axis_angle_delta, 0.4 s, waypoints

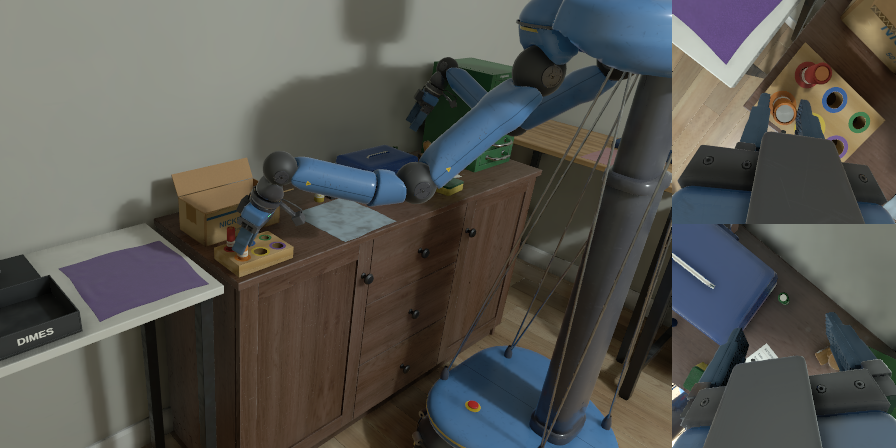R 716 -167 965, 29 32 -90, 74 -67 0, 94. L 439 754 871, 34 19 -92, 50 -86 0, 33. Base. Camera -543 1422 1511, 64 -63 -44, -67 -73 7

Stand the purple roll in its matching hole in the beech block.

right position: 0.0 0.0 0.0
left position: 0.7 -0.8 4.6; rotation: -0.02 0.00 -1.00 0.7
base: 0.0 0.0 0.0
